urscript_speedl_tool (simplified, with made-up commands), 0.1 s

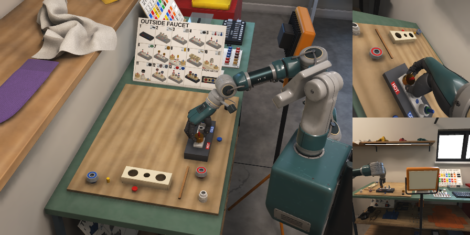R 84 1068 1291, 1 100 1, -95 1 -31, 27, tips 13 25 124, 24 66 126, 6 67 125, -10 43 56, -22 42 51. Base. Camera 1152, 0 60 80, 100 0 0

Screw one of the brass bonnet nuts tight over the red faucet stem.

speedl(in_tool([0.004, -0.002, -0.003, -0.01, 0.01, 0.02]), a=5)
rq_move(223)
set_thumb([-0.016, -0.065, 0.034])
set_index([0.005, 0.040, 0.017])
set_middle([-0.004, 0.024, 0.007])
set_ring([0.000, 0.000, 0.000])
set_little([0.000, 0.000, 0.000])
set_base([0.000, 0.000, 0.00])
